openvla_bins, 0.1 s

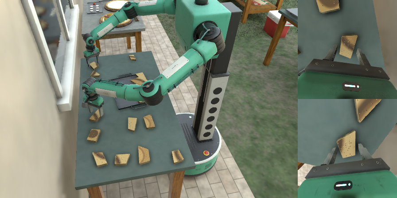R -434 -279 1819, 0 74 67, -75 44 -49, 71. L -319 80 1398, 1 74 67, -90 -29 33, 64. Base. Camera 1039, -1 -74 -67

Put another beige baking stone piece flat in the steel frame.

128 128 128 128 128 128 165 128 130 130 128 128 128 149 128 128 128
